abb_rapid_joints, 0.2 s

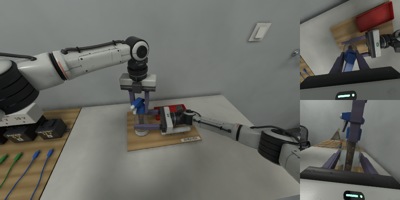R joints 54 34 -82 69 -5 51 -119, 522 12 105, 9 100 0, 100 -9 0, 74. L joints 98 4 -92 66 97 -92 -130, 521 -10 175, 1 0 -100, -20 -98 -1, 44. Torso joints 337. Base. Head -7 40. Camera 154 -10 536, 76 -9 -64, -12 -99 0
T_ROB_R: MoveAbsJ [54.2,33.9,-82.0,68.6,-5.4,51.3,-118.6], vmax, fine, tool0;
T_ROB_R: g_MoveTo 74.4;
T_ROB_L: MoveAbsJ [97.6,4.0,-92.1,65.5,96.9,-91.6,-130.1], vmax, fine, tool0;
T_ROB_L: g_MoveTo 44.1;
Set_torso [337.5];
Set_base [0.0,0.0,0.0];
Set_head [-6.7,40.1];

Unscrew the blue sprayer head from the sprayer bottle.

T_ROB_R: MoveAbsJ [53.1,34.6,-81.2,70.7,-5.0,48.3,-118.9], vmax, fine, tool0;
T_ROB_R: g_MoveTo 65.4;
T_ROB_L: MoveAbsJ [98.1,3.9,-93.2,65.1,98.5,-91.0,-104.0], vmax, fine, tool0;
T_ROB_L: g_MoveTo 34.3;
Set_torso [338.4];
Set_base [-0.1,0.1,0.0];
Set_head [-6.6,40.1];
